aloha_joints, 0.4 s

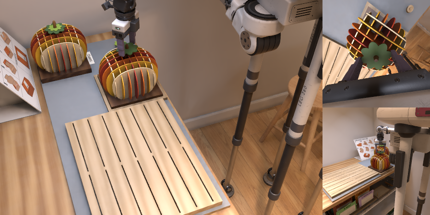R joints 88 103 -79 111 -74 95 -111, 626 -225 208, 0 0 -100, -70 -72 0, 73. Torso joints 680. Base. Camera 926 901 1016, -26 -68 -69, -94 35 1
[1.534, 1.803, -1.381, 1.942, -1.289, 1.656, -1.930, 0.67, 0.680, 0.000, 0.000, 0.000]

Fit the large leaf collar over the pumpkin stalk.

[1.535, 1.783, -1.409, 1.958, -1.317, 1.634, -1.924, 0.57, 0.680, 0.000, 0.000, 0.000]
